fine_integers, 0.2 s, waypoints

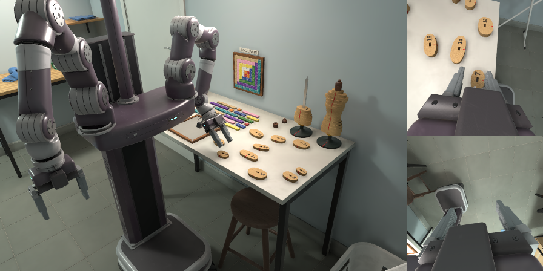R 306 -401 1006, 0 0 -100, 0 -100 0, 94. L 183 308 829, 68 0 -73, -1 -100 -2, 49. Base. Camera 1003 -499 1514, -67 56 -49, 67 74 -6
30617,-40107,100552,-31410,-2,16,9400,18331,30790,82880,-29142,306,-11463,4901,0,0,0

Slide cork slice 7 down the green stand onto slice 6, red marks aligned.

30619,-40092,100549,-31415,-2,8,9400,18138,29744,82451,-29334,241,-11273,4901,16,0,1
